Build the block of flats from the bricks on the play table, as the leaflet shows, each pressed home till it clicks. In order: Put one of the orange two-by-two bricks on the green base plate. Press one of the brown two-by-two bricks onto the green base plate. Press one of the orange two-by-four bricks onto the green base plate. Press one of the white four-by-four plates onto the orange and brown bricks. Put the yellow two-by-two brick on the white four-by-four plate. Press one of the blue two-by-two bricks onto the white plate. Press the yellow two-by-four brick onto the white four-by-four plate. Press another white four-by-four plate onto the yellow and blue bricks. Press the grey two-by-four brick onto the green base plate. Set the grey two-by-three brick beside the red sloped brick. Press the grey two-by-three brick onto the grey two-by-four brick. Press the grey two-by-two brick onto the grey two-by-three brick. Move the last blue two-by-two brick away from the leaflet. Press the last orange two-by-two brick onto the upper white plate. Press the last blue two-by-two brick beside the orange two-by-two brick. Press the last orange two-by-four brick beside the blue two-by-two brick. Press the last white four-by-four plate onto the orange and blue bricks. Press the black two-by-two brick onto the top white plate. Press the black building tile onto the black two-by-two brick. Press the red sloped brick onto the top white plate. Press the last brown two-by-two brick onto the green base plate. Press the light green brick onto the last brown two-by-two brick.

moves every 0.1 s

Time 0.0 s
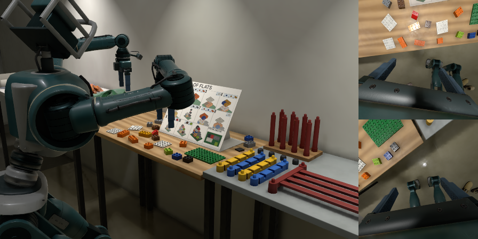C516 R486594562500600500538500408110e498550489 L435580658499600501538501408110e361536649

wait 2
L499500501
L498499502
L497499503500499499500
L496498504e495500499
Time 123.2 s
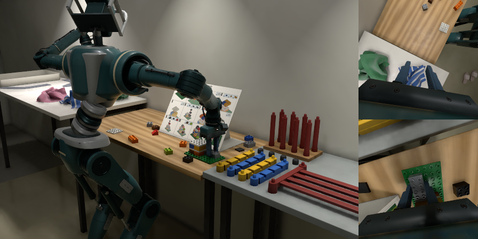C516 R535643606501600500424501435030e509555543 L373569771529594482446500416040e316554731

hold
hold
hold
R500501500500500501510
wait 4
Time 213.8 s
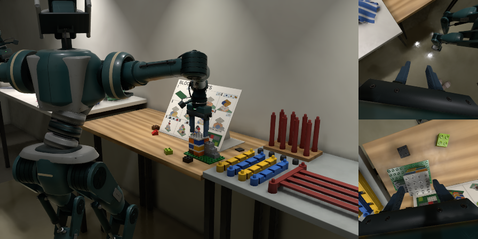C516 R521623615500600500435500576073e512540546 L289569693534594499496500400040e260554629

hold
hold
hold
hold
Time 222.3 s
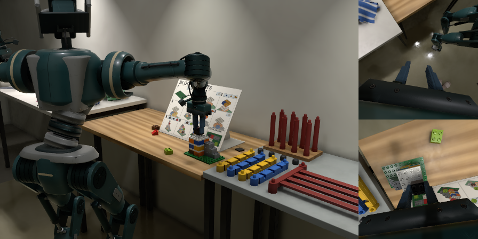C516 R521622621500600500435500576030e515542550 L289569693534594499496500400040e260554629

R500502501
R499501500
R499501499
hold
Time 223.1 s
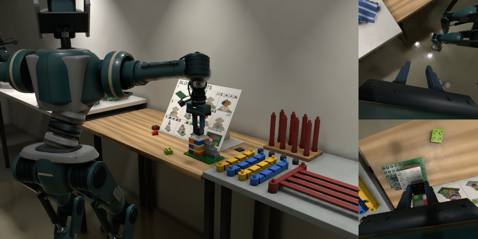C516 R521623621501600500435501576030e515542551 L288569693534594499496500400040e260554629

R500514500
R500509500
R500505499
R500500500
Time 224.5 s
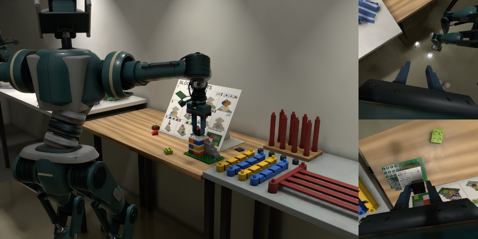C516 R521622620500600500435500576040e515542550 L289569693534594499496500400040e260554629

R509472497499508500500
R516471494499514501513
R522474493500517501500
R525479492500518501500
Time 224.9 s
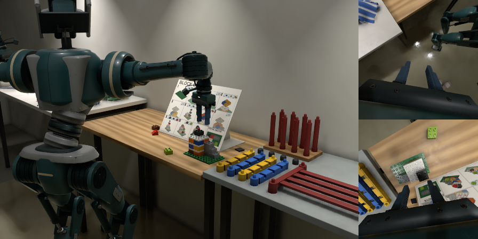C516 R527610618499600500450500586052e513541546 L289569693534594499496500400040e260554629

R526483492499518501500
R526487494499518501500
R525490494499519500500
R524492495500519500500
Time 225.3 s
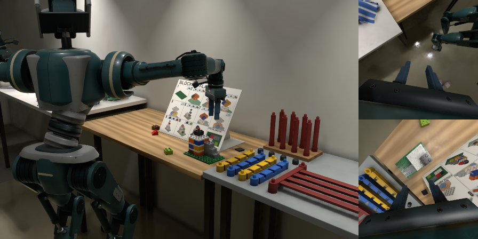C516 R538604615498600499475500597053e512540546 L289569693534594499496500400040e260554629

R523495496500518501500
R523498498500518501500
R522500499500518500500e505506507
R522502499500518500500e506508508
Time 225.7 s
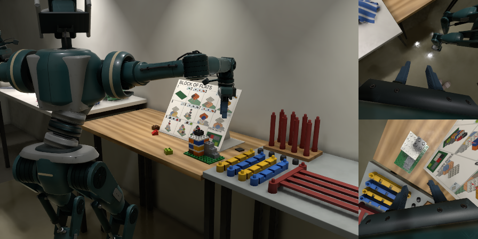C516 R548602614496600500503500600053e514541548 L289569693534594499496500400040e260554629

R522504501500518501500
R521507502500518501500
R520510503500518500500
R519511503500518500500
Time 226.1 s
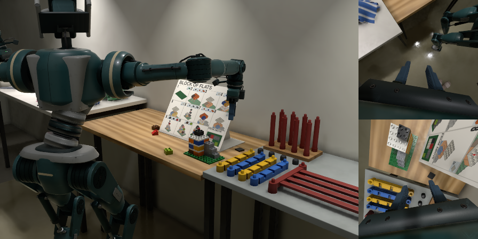C516 R557605615495600502529500596053e516544553 L289569693534594499496500400040e260554629

R518513505500519500500
R518515507500519500500
R517517507500518501500
R515519508501518501500
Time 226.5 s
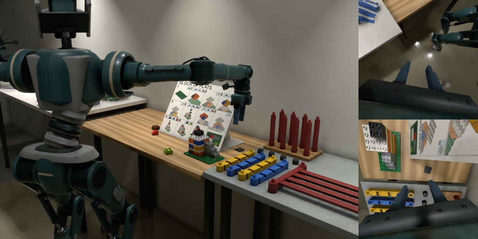C516 R564611617494600503555501584053e519548558 L289569693534594499496500400040e260554629

R514523510501518500500
R513526512500518500500
R511529512500518500500
R509531512501518500500
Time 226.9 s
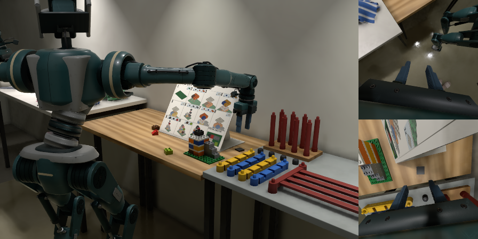C516 R570622622494600505575501566053e522553566 L289569693534594499496500400040e260554629

R506529509501515500500
R503525506501511500500
R502519502500507500500
R501513501
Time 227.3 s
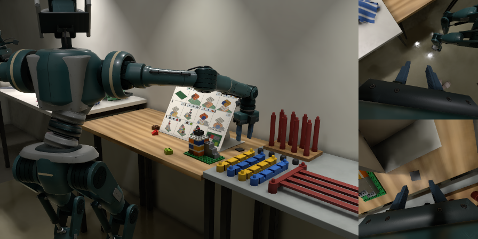C516 R572633625495600507586501552053e523557571 L289569693534594499496500400040e260554629

R500507500
hold
hold
hold
hold
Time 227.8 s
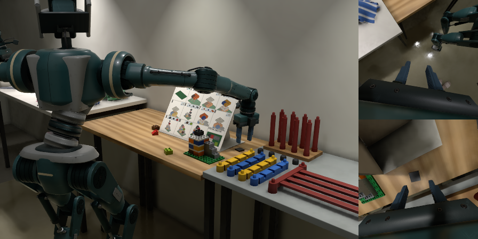C516 R572635625495600507586501551053e523557571 L289569693534594499496500400040e260554629

R493506504
R488512508500499500500
R489517507
R494518504
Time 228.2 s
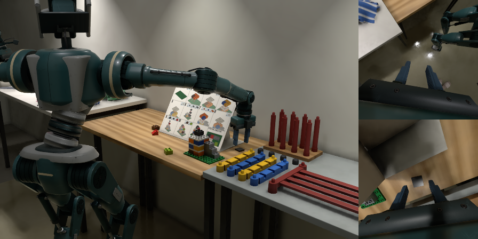C516 R568639627495600507585501552053e523558572 L289569693534594499496500400040e260554629

R498517501
R500514500
R500510500
R500506500
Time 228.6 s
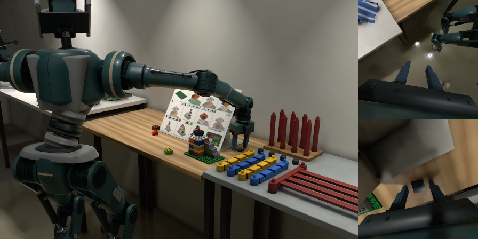C516 R568646627495600507585501552053e523560574 L289569693534594499496500400040e260554629

hold
hold
R500500500501500499460
R500500500501500499460
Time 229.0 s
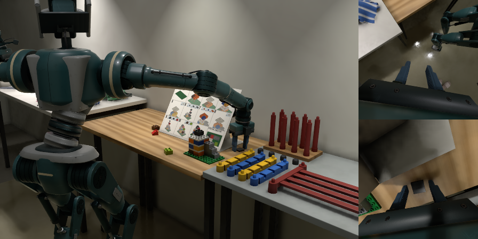C516 R568646627496600507585500552048e523560574 L289569693534594499496500400040e260554629

R500500500500500500460
R500499500500500500461
R500499500500500500500
R500500500
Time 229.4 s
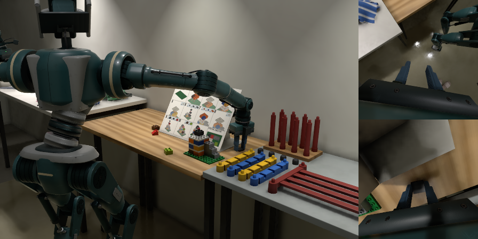C516 R568646627496600508585500552031e523560573 L289569693534594499496500400040e260554629

R500499500
R500490500
R499481499
R496479493
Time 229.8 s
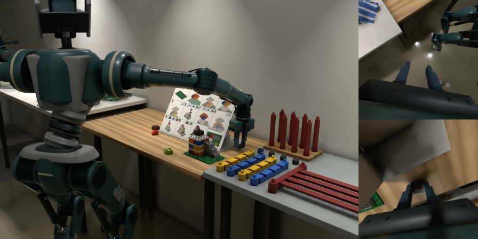C516 R567641627496600508585499552031e523558572 L289569693534594499496500400040e260554629

R491482484
R485482472500499501500
R478480462500498501500e487469462
R474478458500497501500e482468459
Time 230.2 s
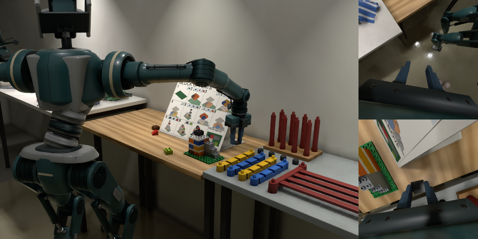C516 R560633614496600508584499554031e520548560 L289569693534594499496500400040e260554629

R471477460500497501500
R467476466500496501500
R464474474500495500500
R460475490500495500500
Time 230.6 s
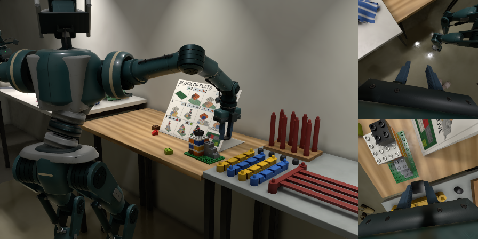C516 R546622601496600508581499559031e510534544 L289569693534594499496500400040e260554629

R458478508500495501500
R459484523499495501500
R461489533500496501500e505503506
R466494535500497501500
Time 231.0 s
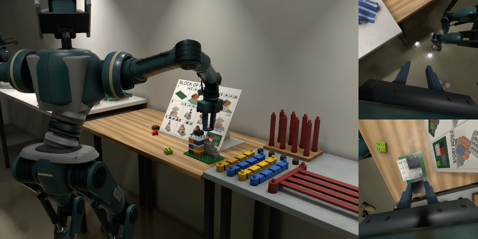C516 R528616611495600507577500564031e507530543 L289569693534594499496500400040e260554629

R472497532500498500500
R480501525
R487503517
R494505508
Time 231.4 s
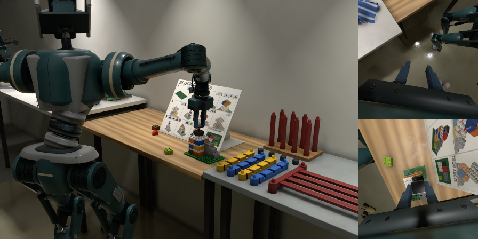C516 R521616621495600506576500565031e512534548 L289569693534594499496500400040e260554629

R498505503
R500504500
R501503500
hold
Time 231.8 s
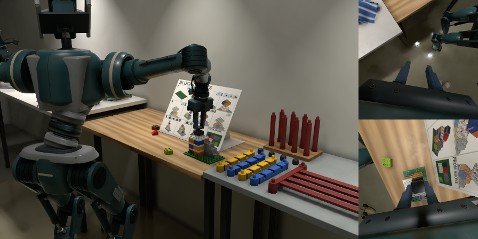C516 R521618621495600507576500565031e512535549 L289569693534594499496500400040e260554629

R500501500
hold
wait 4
R500502500500499500500
R500503501
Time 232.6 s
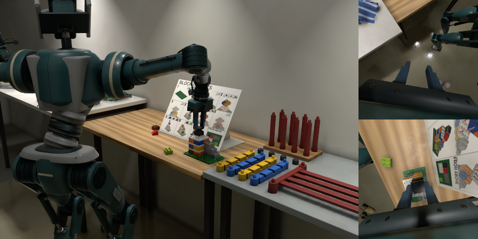C516 R521618621495600506576500565031e513535549 L289569693534594499496500400040e260554629

R500504501
R500504501
R500503500
R500502499
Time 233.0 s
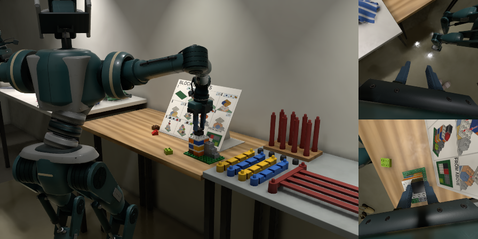C516 R521620621495600506576500565031e513536550 L289569693534594499496500400040e260554629

hold
R501501500
R500501501
R499502501
R499507501
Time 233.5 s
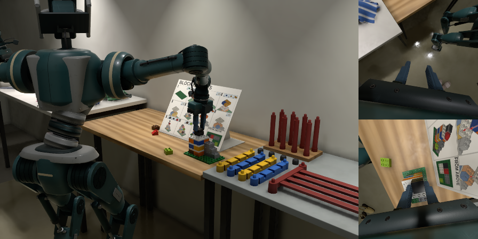C516 R521620621495600506576500565031e513536550 L289569693534594499496500400040e260554629

R499511500
R500512500
hold
R499506500
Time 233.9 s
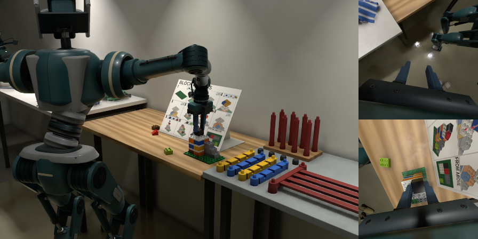C516 R521621621495600507576499565031e513536550 L288569693534594499496500400040e260554629

R499502500
R499500500
hold
hold
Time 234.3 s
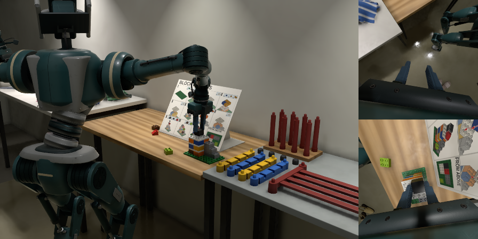C516 R521621621495600506576500565031e513536550 L289569693534594499496500400040e260554629

R500500500500500501510
hold
hold
hold
R499499501
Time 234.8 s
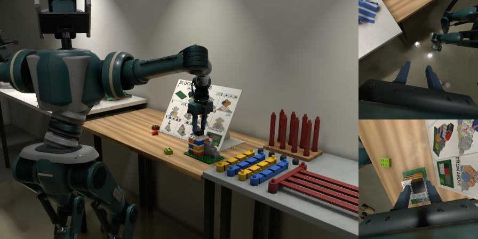C516 R521621621494600506576500565041e513536550 L289569693534594499496500400040e260554629

R497495503500499500500
R492490507500497499500
R481490516500493499500
R470492526500489500513
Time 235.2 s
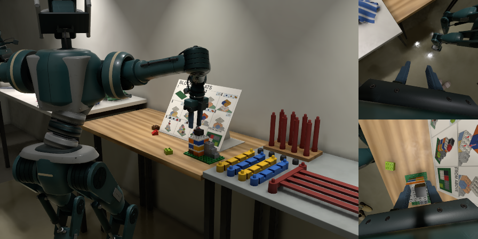C516 R515617626494600506571500571041e514537551 L289569693534594499496500400040e260554629

R464494531499486500500
R461495533499484499500
R463497532499483499500
R466498530499482499500
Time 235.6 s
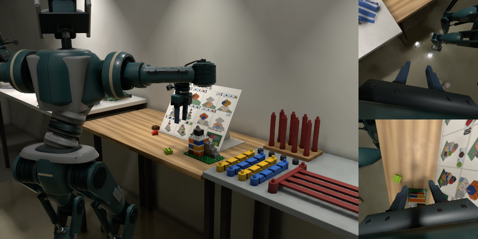C516 R499615640495600503552500585054e522550564 L289569693534594499496500400040e260554629

R469500529500482499500
R471503529500482498500e505534543
R474506529500482498500
R476508529500482499500
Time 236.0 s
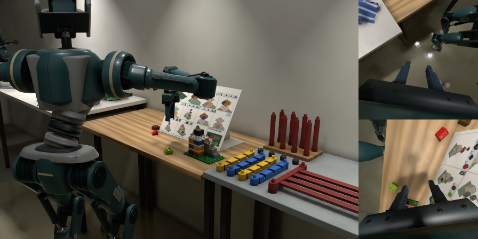C516 R487617653497600501527500596054e524565583 L289569693534594499496500400040e260554629

R477511530500482499500
R477513533500481499500
R477516537500482498500
R477518540500482498500
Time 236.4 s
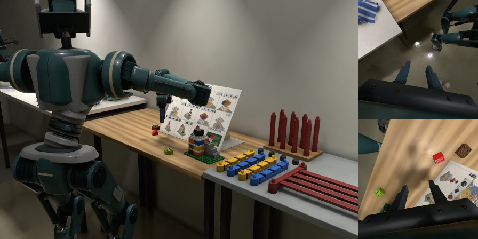C516 R479622665498600500503500600054e520577602 L289569693534594499496500400040e260554629

R477519541500484499500
R478519541501486499500
R482517536501490499500
R487514528501494499500
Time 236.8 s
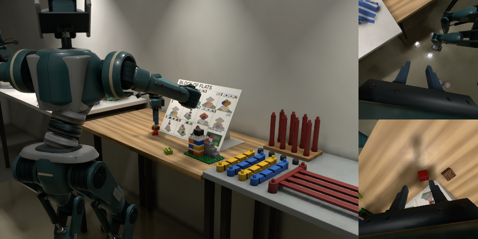C516 R469630684500600499481501598054e510583620 L289569693534594499496500400040e260554629

R493511517501497500500
R497510507
hold
hold
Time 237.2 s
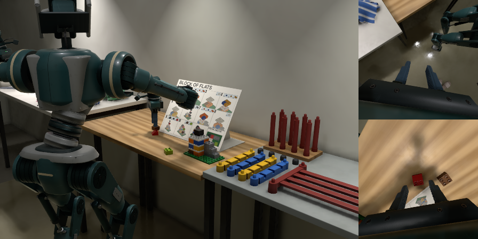C516 R467634687500600500479500598054e507585623 L289569693534594499496500400040e260554629

R500500500
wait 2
R500512499
R500524499500501500500
R500525499
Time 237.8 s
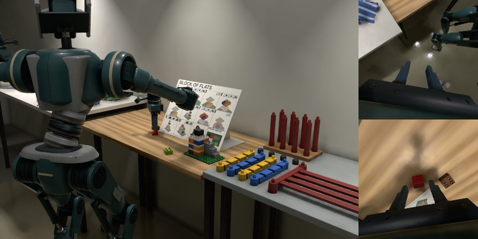C516 R468639687500600500480500598054e507587623 L289569693534594499496500400040e260554629

R499519500
R500513500
R500508500
hold
